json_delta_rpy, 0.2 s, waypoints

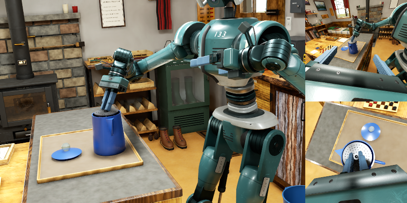R 515 -139 181, 50 17 -85, 32 -95 0, 16. L 349 291 360, 23 -95 -21, -93 -16 -32, 110. Base. Camera 956 1094 525, -45 -86 -25, -88 48 -7

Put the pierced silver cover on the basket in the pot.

{"right": {"position": {"x": 0.0, "y": 0.0, "z": -8.8}, "rotation": {"roll": 0.2, "pitch": -0.3, "yaw": 0.0}, "grip": 0.00}, "base": {"forward": 0.1, "left": 0.0, "turn_left": 0.0}}
